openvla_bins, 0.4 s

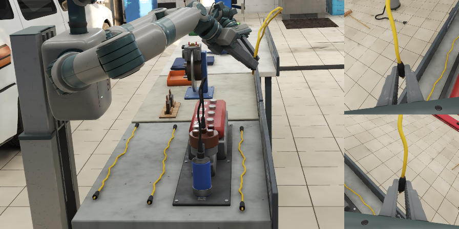R 251 -160 1665, 74 50 46, 47 11 -88, 14. L 335 -228 2157, 49 79 -37, -83 30 -47, 14. Base. Camera 766, -6 -95 -30

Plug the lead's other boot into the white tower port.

135 113 158 157 145 112 0 140 121 119 96 121 118 0 128 128 128
